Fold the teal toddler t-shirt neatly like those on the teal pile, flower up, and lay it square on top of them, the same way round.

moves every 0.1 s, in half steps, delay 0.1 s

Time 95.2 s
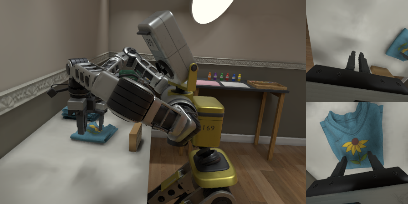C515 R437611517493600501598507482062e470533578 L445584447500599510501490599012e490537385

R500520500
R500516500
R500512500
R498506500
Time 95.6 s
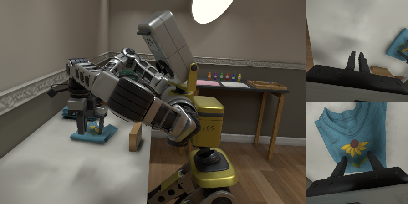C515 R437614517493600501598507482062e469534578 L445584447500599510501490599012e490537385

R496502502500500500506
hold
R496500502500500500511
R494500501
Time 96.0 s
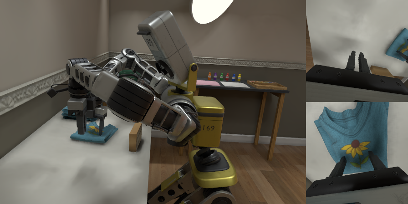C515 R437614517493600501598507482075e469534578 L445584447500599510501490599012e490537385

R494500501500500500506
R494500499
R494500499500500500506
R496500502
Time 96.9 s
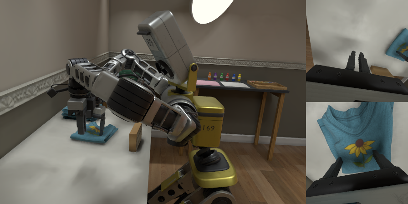C515 R435614517493600501598507482092e468535577 L445584447500599510501490599012e490537385

R500484500
R500470500
R500456500
R500450500
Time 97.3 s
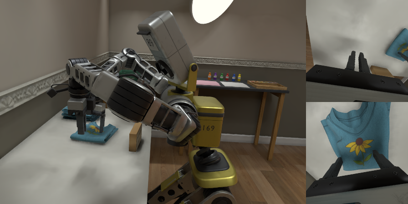C515 R435607517493600501598507482092e470533578 L445584447500599510501490599012e490537385

R500466500
R500488500
hold
hold
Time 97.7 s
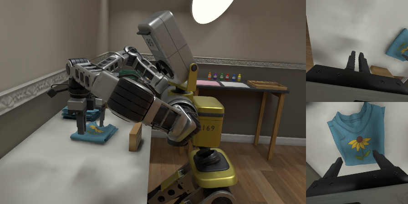C515 R435604517493600501598507482092e471531579 L445584447500599510501490599012e490537385

hold
R500502500 L500496500
Re498490496 L500492500e502486502
L500488500e502480502
Re496486498 L500484500e500480500
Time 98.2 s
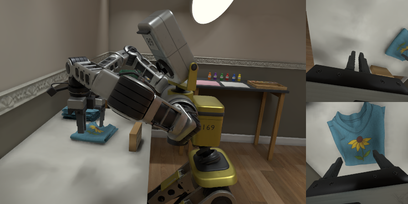C515 R435604517493600501598507482092e471530578 L445582447500599510501490599012e490535386

Re494488497 L500478500e500478500
R500502500e492484497 L500474500e500474500
Re490482495 L500470500e500470500
Re488478495 L500466500e500466500
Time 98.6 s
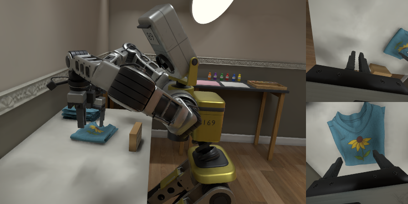C515 R435604517493600501598507482092e469526578 L445577447500599510501490599012e490529386

Re488476495 L500464500e500462500
Re488476495 L500462500e500460500
Re488476495 L500460500e500460500
Re487476493 L500458500e500458500
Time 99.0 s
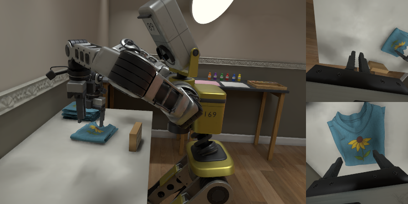C515 R435604517493600501598507482092e467521577 L445567447500599510501490599012e490520386

Re487476493 L500456500e500458500
Re487476493 L500456500e500458500
Re487476491 L500458500e500458500
Re487478491 L500460500e500458500
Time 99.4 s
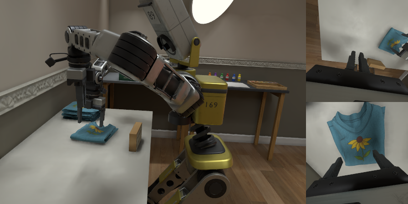C515 R435604517493600501598507482092e464515575 L445558447500599510501490599012e490511386

Re489478491 L500462500e500458500
Re489480491 L500464500e500462500
Re491482493 L500466500e500466500
Re491486493 L500468500e500468500
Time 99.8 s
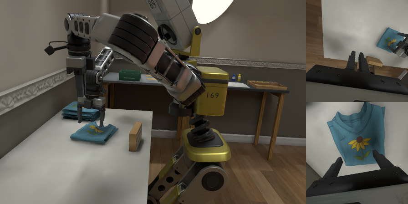C515 R435604517493600501598507482092e462511573 L445550447500599510501490599012e490502386

R500498500e493486493 L500472500e500472500
R500498500e494488496 L500476500e500478500
Re496492496 L500482500e500482500
L500486500e500486500
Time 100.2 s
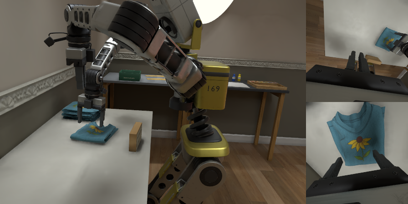C515 R435604517493600501598507482092e460508572 L445545447500599510500490599012e490497386

L500492500
hold
hold
hold
R505504510500500498500e501514516
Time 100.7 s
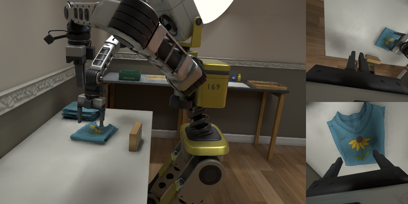C515 R435604517493600501598507482092e460508572 L445544447500599510501490599012e490496386

R510510521501500494500e501528530
R512514525499500494500e505534539
R512514525499498494500e507534539
R512514525499498494500e507524531
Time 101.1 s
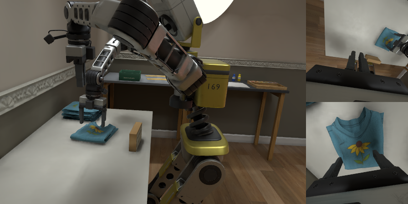C515 R437607521497600500598503482092e461515579 L445544447500599510501490599012e490496386

R510514523501500494500e506514523
R507522513e499512506
R502526504
R502526500
